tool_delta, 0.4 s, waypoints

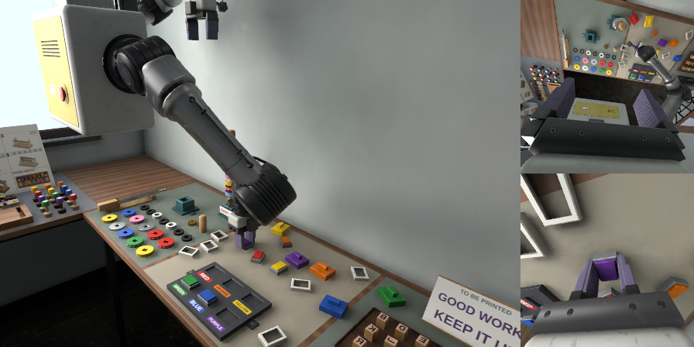R -39 564 933, 0 100 0, 76 0 65, 32. L -185 -55 1132, 0 100 0, 69 0 -73, 94. Base. Camera 583, 1 34 94, 100 -2 0

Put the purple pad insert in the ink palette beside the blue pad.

R489489486500500499495 L500500500
